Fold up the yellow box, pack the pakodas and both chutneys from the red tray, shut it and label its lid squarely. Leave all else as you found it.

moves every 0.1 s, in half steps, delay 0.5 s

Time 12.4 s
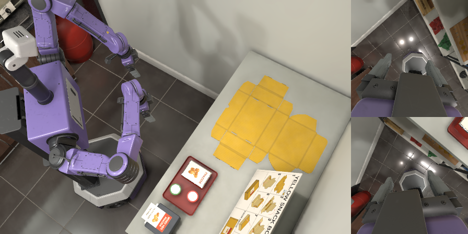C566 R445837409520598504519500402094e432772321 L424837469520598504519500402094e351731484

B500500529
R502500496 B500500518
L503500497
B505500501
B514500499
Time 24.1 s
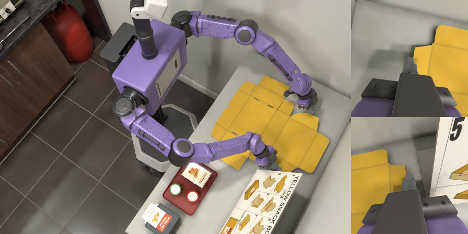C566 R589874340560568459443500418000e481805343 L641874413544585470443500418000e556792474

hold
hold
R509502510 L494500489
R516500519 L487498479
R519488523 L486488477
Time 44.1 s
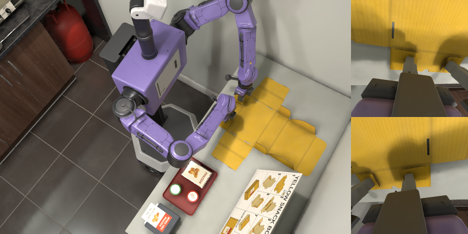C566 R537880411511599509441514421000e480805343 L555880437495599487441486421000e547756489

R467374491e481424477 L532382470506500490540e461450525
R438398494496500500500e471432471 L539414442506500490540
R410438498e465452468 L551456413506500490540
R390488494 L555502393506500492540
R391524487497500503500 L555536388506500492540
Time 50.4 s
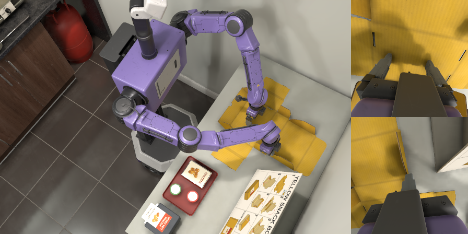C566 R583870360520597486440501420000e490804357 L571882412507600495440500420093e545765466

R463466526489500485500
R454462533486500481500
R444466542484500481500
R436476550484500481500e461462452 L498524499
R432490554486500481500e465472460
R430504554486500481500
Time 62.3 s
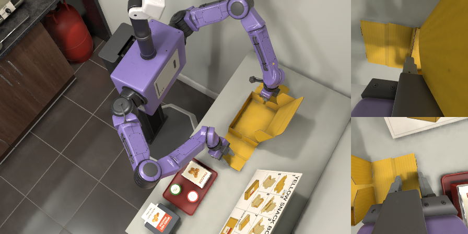C566 R535877356548584473443506418046e451797322 L585868430502600499443500418000e549761485

R522472520
R523472523
R522474520e504496502
R508484501e483500493
R493504480 Le510518496
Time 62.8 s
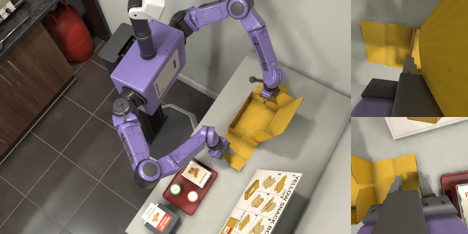C566 R535875357548584473443506418046e451796322 L585868430502600499443500418000e549761485

R487544469
R489576469
R493574480
R500550489
hold
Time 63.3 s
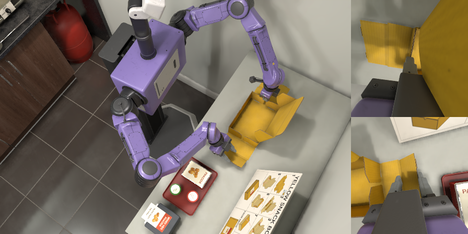C566 R536870358548584474443507418045e451794322 L585868430502600499442500418000e549761485

R505510498 L502536505
hold
hold
hold
R512508503
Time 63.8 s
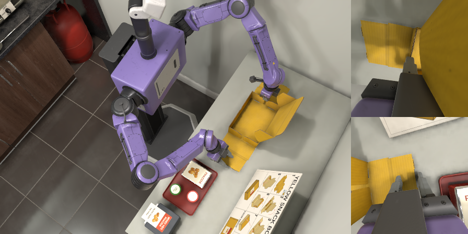C566 R534879354549584475443508418044e448799321 L585868430502600499442500418000e549761486

R516512509
R520512515
R521510517
R520506515
hold
R516496509502500501500
R515486511
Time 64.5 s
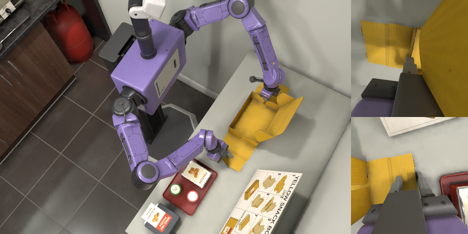C566 R534880355549584475443508418044e449799321 L585868430502600499442500418000e550761486

R519472512 L507536509
R519464517
R521462517
R522460520 L505536509
R526462526
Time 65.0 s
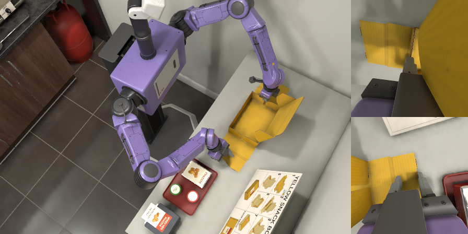C566 R535880356548584474443507418046e451799322 L585868429502600499442500418000e550761486

R531464530
R534472538e527494513
R537480541502498501460
R534494538496498505460
R528500527490500509460
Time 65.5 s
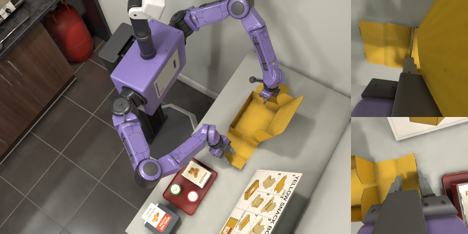C566 R536873358548584473443507418046e452796322 L585868429502600499442500418000e550762486

R522504515488500508485
R513506505 L503536508
hold
hold
R506504496
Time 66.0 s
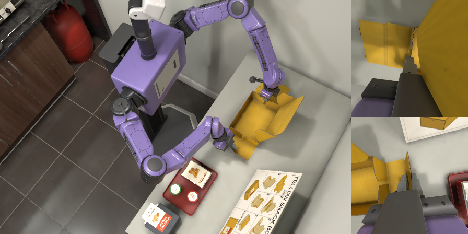C566 R541867364547584473443505418005e457793325 L585868430502600499442500418000e549762486

hold
hold
R512488503497500503500 L501536507
R517472507 L503536508
R520454515496500505500
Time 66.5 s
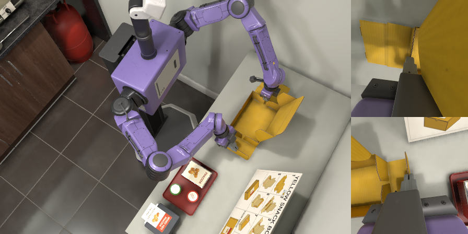C566 R542868366545584469443501418002e462792327 L585868430502600499443500418000e549762486

R524444521496500505500 L505534509
R530442527496500505500e526468521 L504534510
R535444536497500503500e531472526 L506534511
R539450542497500503500
R543458548497500501500
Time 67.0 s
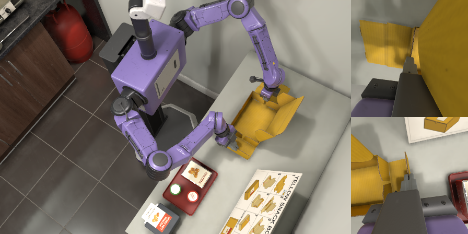C566 R542865366544584469443500418002e463791328 L585868430502600499442500418000e549762486

R545466549497500501500
R543476548497500501500
R538484539497500501500
R531492530498500499522e526498526
hold
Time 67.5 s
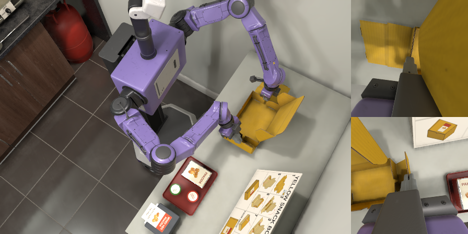C566 R546854372542584466443495418002e468785332 L585868430502600499442500418000e550762486

hold
R510504502500500500500
R504502495
R490486472502500501500
R471470445503500499534
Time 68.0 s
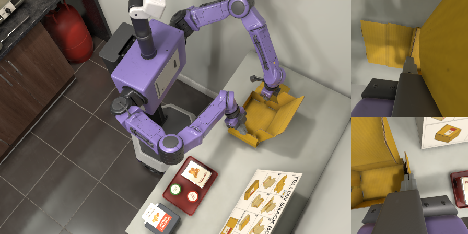C566 R552849380541584464443493418025e476781340 L586868431502600499442500418000e550762486

R452470417505500498500e412490431
R441484402e396504422
R436500394505500498500e385520422
R436516394e382528430
R438538399504500500500e384538439
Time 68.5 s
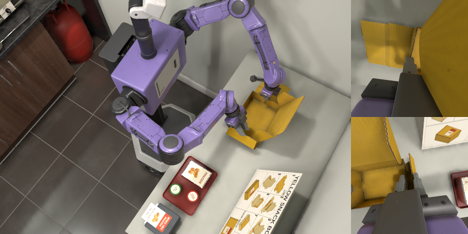C566 R551848379541584464443493418038e475781340 L586868431502600499442500418000e550762486

R445558408504500500500
R458568429
R471566449504500500500
R486548471503502499500
hold
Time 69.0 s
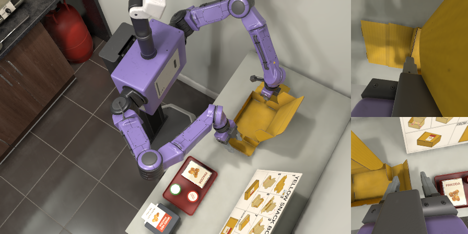C566 R537846359543584467443497418058e452783324 L586868431502600499442500418000e550762486

hold
R508506497500500500500
hold
hold
hold
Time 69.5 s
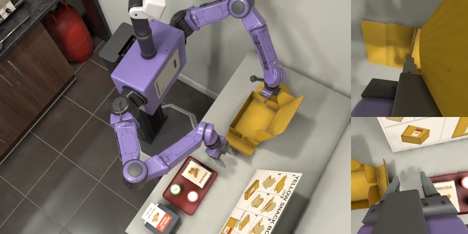C566 R530855349544584469443500418058e441789319 L586868431502600499442500418000e550762486

R507504499
hold
hold
R509504499
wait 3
R524516521
R539526542
R552524563505498498500e570506520
R554514568510498496500e560506518
R550508562521500487500e531516508
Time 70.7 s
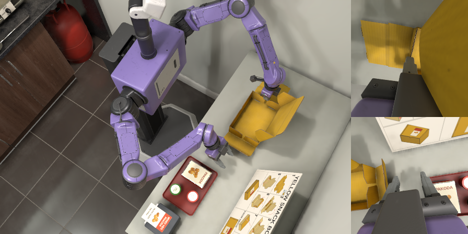C566 R530856349545584469443500418058e440789319 L586868431502600499442500418000e550762486

R543510552529500482500e508524501
R538520544535500478500e490534494
R535526540539498475500e475540487
R534536538539498473500e475548487
R532542537539500473500e471554490
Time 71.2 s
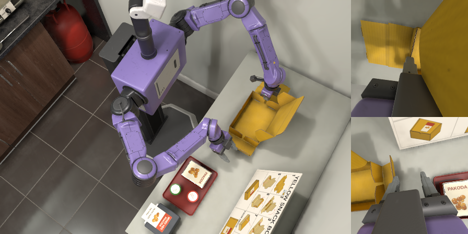C566 R536859358546584471443503418058e449790322 L586868431502600499442500418000e550762486

R529548534541500474500e474558494
R528550531539500475500
R525538528535498478500
R522522524524498484500
R522506524508498497500
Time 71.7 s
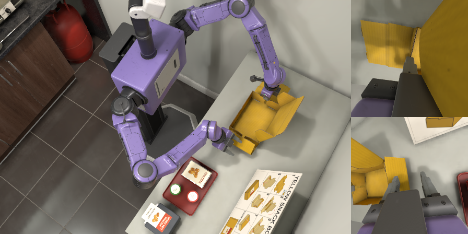C566 R543863367561579492446533423058e448797321 L586868431502600499442500418000e550762486

R525496528490498509500
R528488531475500520500
R531486534466500525500
R533488535463500526500
R533492535466500525500
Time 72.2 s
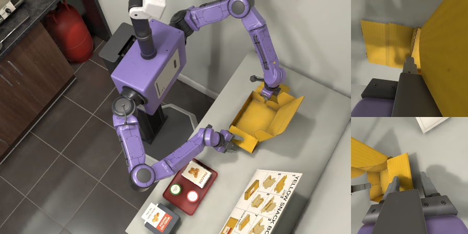C566 R547868372571570507452555432058e444805320 L586868431502600499442500418000e550762486

R534498538470500520500
R533504540476500516494
R533510540482500512500
R532516537490500509500e552502541
R526514526e535506530
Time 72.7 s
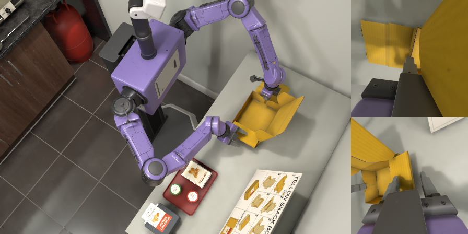C566 R550865378563578495447538424058e457801324 L586868431502600499442500418000e550762486

R520512515498500504500e519508517
R513508505
hold
hold
R506514496496500505492
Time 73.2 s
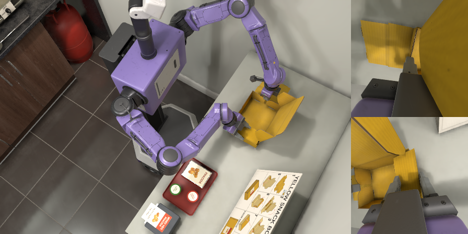C566 R555865385555582484444522420053e472796334 L586868431502600499442500418000e550762486

R504520495491500507488
R505528498484498513500
R507538499479498515496
R507544499475498520500
R505552498472500521500
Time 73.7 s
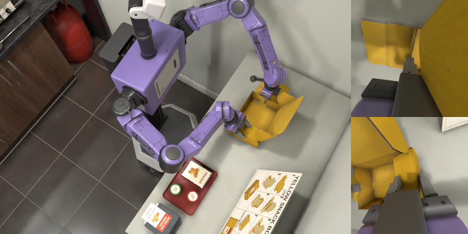C566 R556866387554582483444521420052e474797336 L586868431502600499442500418000e550762486

R506556496475500520500e538516544
R504558495478500517500e530524538 Le509518495
R506546496
R507530499493500506497
R507516499
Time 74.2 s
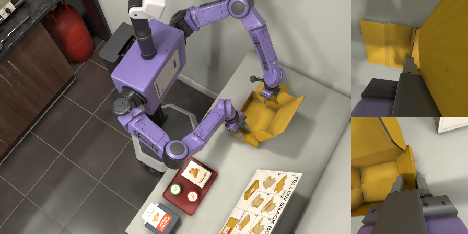C566 R556870386548584473443506418039e478797340 L586868430502600499442500418000e550762486

R507506499502500501490
R503506493508500497500
R500508489511502494490
R501510487510502496490
R508506501497500503490 L509506499500500500510
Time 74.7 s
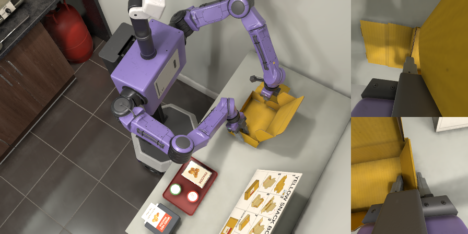C566 R555876385542584464443493418039e483799346 L586868431502600499442500418000e550762487

R510504502493500506490 L507506499500500500505
R511502505491498507490
R507502503494500504490
R502502501494500504491
R500504500497500503492
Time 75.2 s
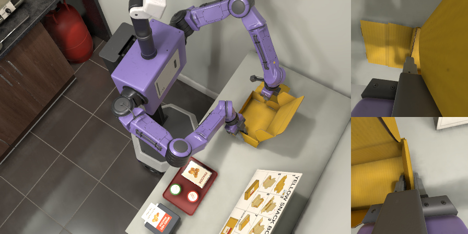C566 R554877384545584469443500418023e480799342 L586868431502600499443500418000e550762487

R501504498497500503492
R503504499497500503493
R503504499497500503493
hold
hold
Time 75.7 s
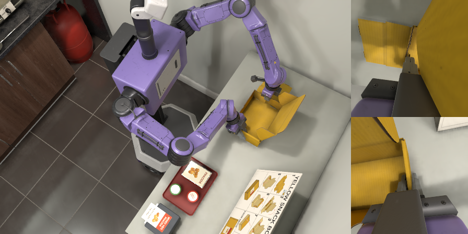C566 R556876385543584467444497418015e481798344 L587867430502600498442500418000e549761487

hold
hold
hold
hold
hold
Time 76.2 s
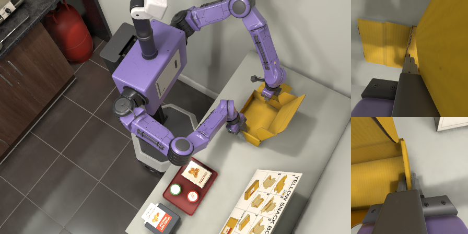C566 R556877384543584467443497418014e482798344 L587868430502600498442500418000e549761487

hold
R501502503
hold
hold
hold
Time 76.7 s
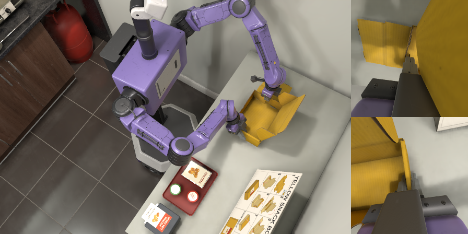C566 R556877384543584467443497418014e482798344 L587868430502600498442500418000e549761487

R502502501
hold
R501504503497500501500 L501502503503500503500
R502506505500502500500 L501494503504502506500
R502506505501504498500 L501490503
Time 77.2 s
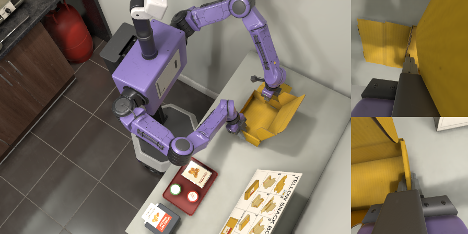C566 R555877384543584467443497418014e482798344 L587868430502600498442500418000e549761487

hold
R498506499
R496506494 L503498499
R491506490
R489506485e491506490
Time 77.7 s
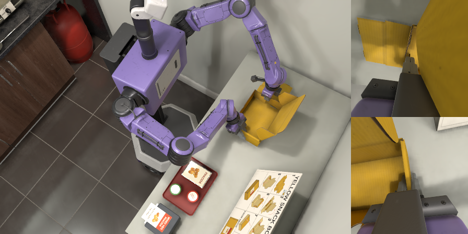C566 R556877385543584467442498418013e482798344 L586867431500600500442500419000e550762487

L501506498
L501512498
L500520500
L500526500
L500528500
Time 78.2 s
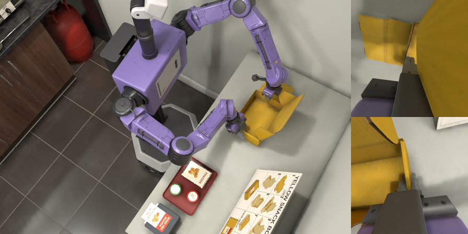C566 R555877384544584467441498419013e481798343 L587866431500600500442500419000e549761487

L500528500
hold
hold
L501526503
hold
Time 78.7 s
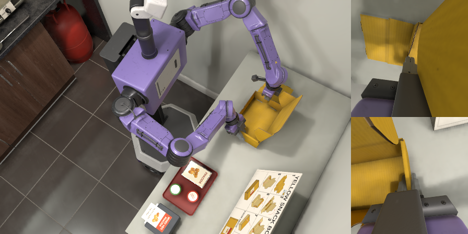C566 R554877383544584466441498419013e481799343 L587867431500600499442500419000e550762486

hold
R498512499496502505506
R496518498493504506500
R496524500493506506500
R497528501496504505506
R497532501496502505506
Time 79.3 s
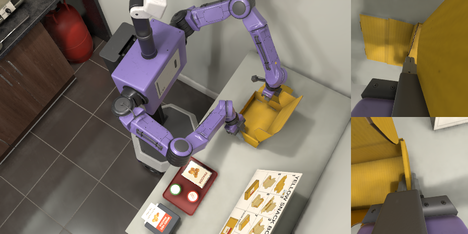C566 R554877383544583466441498419013e481799343 L587867430500600499442500419000e550762486

R500532500498500504506
R501534498
R501534498497500503510
R501538498497500503509
R502540496
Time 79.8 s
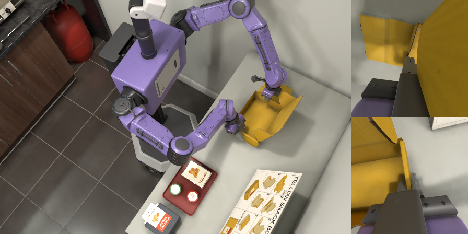C566 R554877383542583464439496421015e482799344 L587867430501600499442500419000e550762486

hold
R504536495493502497500
hold
R504532495
R504520495
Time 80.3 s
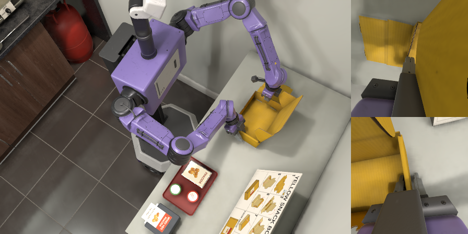C566 R553879384540585465440496420024e482800344 L587868430501600500442500419000e550763486

R504510495e504508506
R504508495
hold
hold
hold
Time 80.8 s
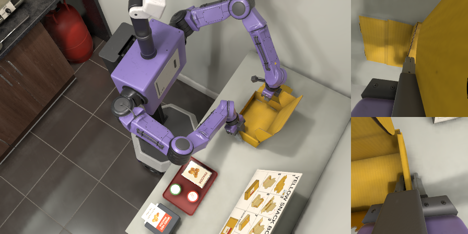C566 R553880384539586466440496420024e482800344 L587868430501600499442500419000e550763486

hold
L501504503501502503500
L504492502501506503500
R503514497 L513488501
L521488502
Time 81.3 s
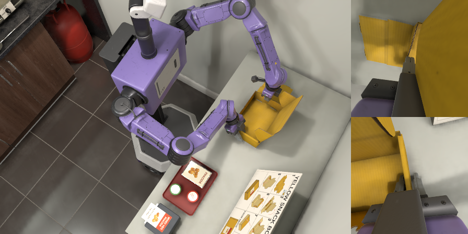C566 R553879384539585465440495420024e482800344 L587868430501600500442500419000e550762486

L522494500
R503514497 L515506500
L507516499
R503512497497500497497 L502522501
R505502498500500496500 L499524502
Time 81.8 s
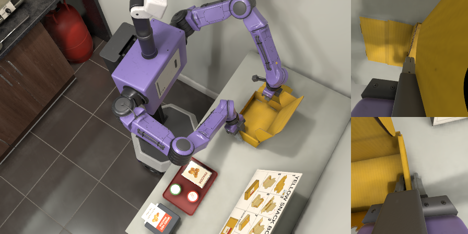C566 R553879384539585465440495420024e482800344 L587867431500600500440500420000e550762486

R507492499502500494500 L499524502
R507490499502500494479 L498524504
hold
R504496500
R504498500497498497500
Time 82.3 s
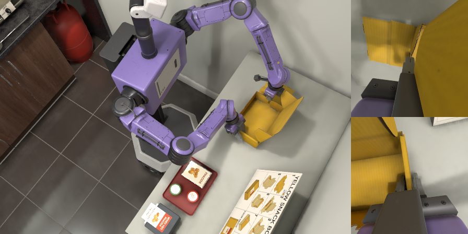C566 R553879384540585465440495420021e482800344 L589868431500600500440500420000e551763486

hold
hold
hold
hold
hold
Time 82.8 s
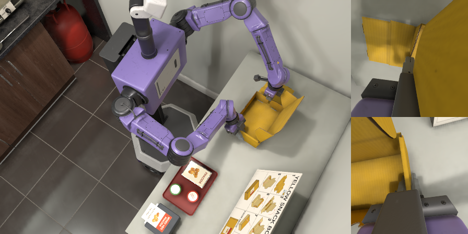C566 R554878384541585466439498421013e481799344 L589868431500600500440500420000e551763486

hold
R503506497494500500505
R502512496491502501500
R502518496
R502522496492504503500
R502522496492504503505 L500524504
R502526496
R502532496
R502536496495502502500
R501538498495502502505
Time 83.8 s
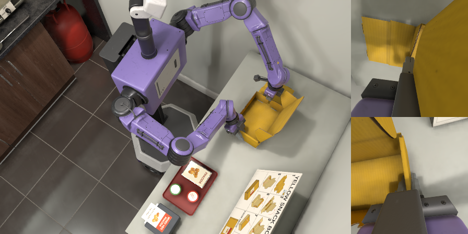C566 R553878384541584465439497421014e482799344 L589868431500600500440500420000e551763486

R502540496e505524509
hold
R502538496493502501510
R503540497
hold
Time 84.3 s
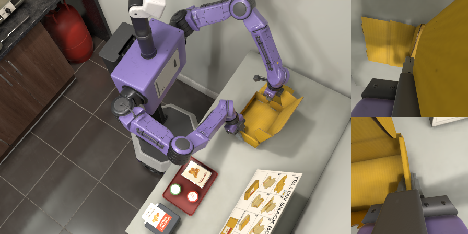C566 R553879384541584465438497421014e482799345 L589868430500600499440500420000e551763486

hold
hold
R506522496
R506510496
R506508496
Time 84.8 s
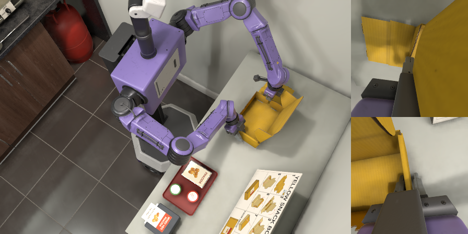C566 R553880384539585465438496421025e482801344 L589868430500600499440500420000e551763486

hold
hold
L500524504
hold
hold
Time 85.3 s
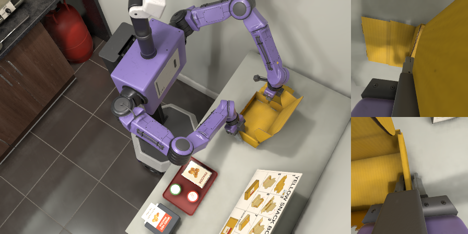C566 R553879384538586465439496421025e482800344 L589868431500600499440500420000e551763486

R503512497496502498496
R504510495
R502508494496502498496
hold
R501510492496502498496
hold
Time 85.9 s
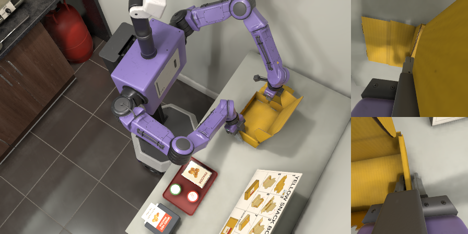C566 R553879384539585464439495421025e482800345 L589868431500600499440500420000e551763486

R501514492
R501518492
R501522492
R501526492
R501530492
